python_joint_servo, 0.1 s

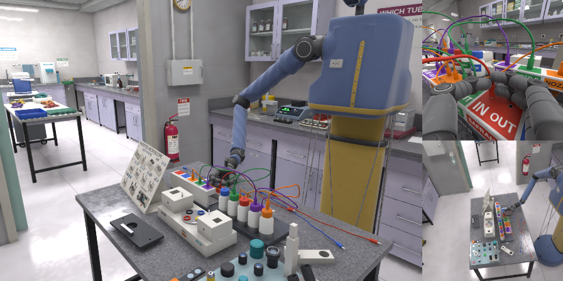R joints -4 56 -47 96 31 17 140, 667 -367 94, 89 45 -5, 45 -89 -4, 0, tips 0 -13 158, 15 4 160, -15 14 161. Torso joints 918. Base. Camera 1669 499 690, -71 -65 -27, -68 74 -1
arm.servo_j([-0.071, 0.982, -0.822, 1.682, 0.538, 0.298, 2.450])
arm.gripper.move(0.000)
arm.move_thumb(0.000, -0.013, 0.158)
arm.move_index(0.015, 0.004, 0.160)
arm.move_middle(-0.015, 0.014, 0.161)
torso.move(0.918)
base.move(0.000, 0.000, 0.000)

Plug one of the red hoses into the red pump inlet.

arm.servo_j([-0.070, 0.966, -0.824, 1.654, 0.537, 0.314, 2.447])
arm.move_thumb(0.000, -0.001, 0.150)
arm.move_index(0.015, -0.004, 0.154)
arm.move_middle(-0.015, 0.001, 0.154)
